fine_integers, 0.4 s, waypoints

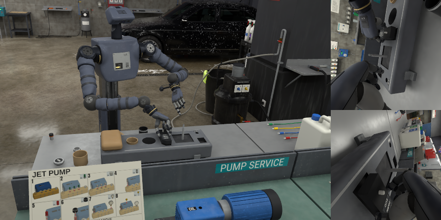R 641 1 136, 55 -22 -80, 38 93 0, 29, tips 14 16 124, 14 75 125, 6 45 63, -10 43 56, -22 42 51. L 509 224 191, 43 35 -83, -64 77 0, 72, tips 15 12 123, 15 -106 124, 6 -44 75, -10 -40 66, -21 -39 60. Base. Camera 1794 -837 914, -74 54 -40, 57 82 4
64131,118,13580,4806,24623,-1560,2910,1396,1567,12440,1443,7495,12533,628,4459,6289,-1015,4319,5585,-2187,4164,5125,50942,22371,19067,-8759,24247,2618,7196,1512,1228,12299,1532,-10559,12374,599,-4377,7457,-973,-4023,6626,-2143,-3913,5979,0,0,0

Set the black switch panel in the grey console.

64105,112,12069,4899,24670,-1562,1377,1529,4260,11845,1808,4824,11839,629,4461,6281,-1027,4348,5558,-2124,4095,5139,50927,22366,19078,-8759,24250,2618,7167,1501,1195,12310,1559,-10566,12421,587,-4322,7511,-975,-4048,6640,-2125,-3956,6069,-4,-1,-3
